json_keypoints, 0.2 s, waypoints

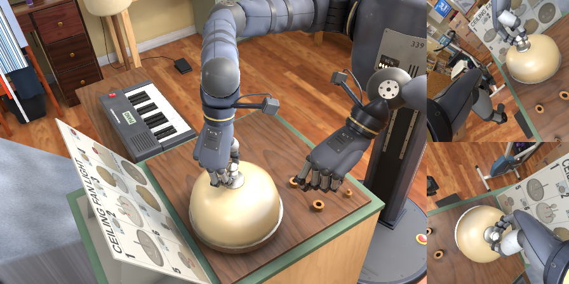R 618 -133 177, -40 -10 -91, 89 22 -41, 23, tips 15 27 124, 24 64 125, 6 66 125, -10 41 57, -22 41 52. L 540 40 185, 0 0 -100, -94 34 0, 32, tips 16 -14 108, 16 -79 109, 6 -44 74, -10 -40 66, -21 -39 60. Camera 1018 266 778, -49 -55 -67, -68 73 -9
{"right": {"points": [665.7, -121.4, 287.0, 599.2, -137.6, 186.1, 637.3, -128.1, 168.7], "thumb": [15.4, 26.9, 124.2], "index": [23.8, 64.2, 124.9], "middle": [6.1, 65.6, 125.0], "ring": [-9.7, 40.9, 57.1], "little": [-21.6, 40.7, 51.8]}, "left": {"points": [539.7, 39.9, 304.6, 515.1, 48.6, 184.6, 564.3, 30.9, 184.6], "thumb": [15.5, -14.3, 107.7], "index": [15.8, -79.4, 108.7], "middle": [6.5, -43.6, 74.0], "ring": [-9.7, -40.0, 65.8], "little": [-21.3, -38.8, 59.8]}}

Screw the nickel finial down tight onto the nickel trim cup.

{"right": {"points": [665.9, -146.0, 286.8, 606.1, -130.7, 183.0, 631.1, -136.9, 171.5], "thumb": [16.3, 38.9, 121.2], "index": [23.5, 60.5, 124.1], "middle": [6.0, 60.6, 123.3], "ring": [-9.8, 41.0, 56.9], "little": [-21.6, 41.7, 50.9]}, "left": {"points": [540.2, 40.1, 304.1, 515.5, 48.8, 184.1, 564.8, 31.0, 184.1], "thumb": [15.5, -14.1, 107.7], "index": [15.8, -79.5, 108.7], "middle": [6.5, -43.9, 73.8], "ring": [-9.8, -40.0, 65.8], "little": [-20.7, -38.6, 59.3]}}
